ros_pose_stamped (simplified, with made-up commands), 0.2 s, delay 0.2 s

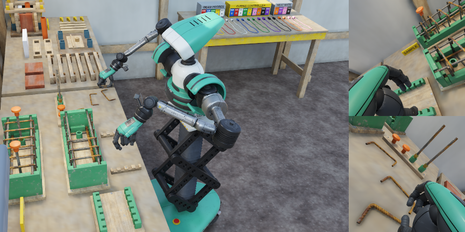R 311 -550 58, 10 0 -99, 99 13 10, 10, tips 17 29 106, 18 64 108, 6 43 74, -10 40 66, -22 39 59. L 462 301 274, 0 0 -100, -100 -6 0, 41, tips 15 -19 125, 24 -74 125, 6 -74 126, -9 -40 65, -21 -39 60. Base. Camera 878 1527 1284, -38 -74 -55, -91 41 7
right_pose: {position: {x: 0.3113, y: -0.5499, z: 0.0578}, orientation: {x: 0.660, y: 0.750, z: 0.036, w: 0.038}}
right_gripper: {position: 0.0096}
right_thumb: {thumb_x: 0.0172, thumb_y: 0.0291, thumb_z: 0.1061}
right_index: {index_x: 0.0178, index_y: 0.0644, index_z: 0.1077}
right_middle: {middle_x: 0.0064, middle_y: 0.0431, middle_z: 0.0741}
right_ring: {ring_x: -0.0096, ring_y: 0.0404, ring_z: 0.0657}
right_little: {little_x: -0.0215, little_y: 0.0388, little_z: 0.0594}
left_pose: {position: {x: 0.4615, y: 0.3006, z: 0.2739}, orientation: {x: 0.729, y: -0.684, z: -0.002, w: 0.000}}
left_gripper: {position: 0.0406}
left_thumb: {thumb_x: 0.0152, thumb_y: -0.0186, thumb_z: 0.1248}
left_index: {index_x: 0.0236, index_y: -0.0743, index_z: 0.1254}
left_middle: {middle_x: 0.0062, middle_y: -0.0742, middle_z: 0.1258}
left_ring: {ring_x: -0.0095, ring_y: -0.0399, ring_z: 0.0654}
left_little: {little_x: -0.0215, little_y: -0.0391, little_z: 0.0597}
base: {forward: 0.0000, left: 0.0000, turn_left: 0.000}

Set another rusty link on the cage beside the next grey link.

right_pose: {position: {x: 0.3132, y: -0.5502, z: 0.0284}, orientation: {x: 0.663, y: 0.747, z: 0.036, w: 0.034}}
right_gripper: {position: 0.0095}
right_thumb: {thumb_x: 0.0172, thumb_y: 0.0290, thumb_z: 0.1061}
right_index: {index_x: 0.0170, index_y: 0.0647, index_z: 0.1076}
right_middle: {middle_x: 0.0064, middle_y: 0.0432, middle_z: 0.0742}
right_ring: {ring_x: -0.0104, ring_y: 0.0404, ring_z: 0.0655}
right_little: {little_x: -0.0211, little_y: 0.0391, little_z: 0.0586}
left_pose: {position: {x: 0.4617, y: 0.3006, z: 0.2740}, orientation: {x: 0.729, y: -0.684, z: -0.002, w: -0.001}}
left_gripper: {position: 0.0404}
left_thumb: {thumb_x: 0.0153, thumb_y: -0.0187, thumb_z: 0.1248}
left_index: {index_x: 0.0234, index_y: -0.0740, index_z: 0.1253}
left_ring: {ring_x: -0.0095, ring_y: -0.0399, ring_z: 0.0655}
left_little: {little_x: -0.0211, little_y: -0.0392, little_z: 0.0591}
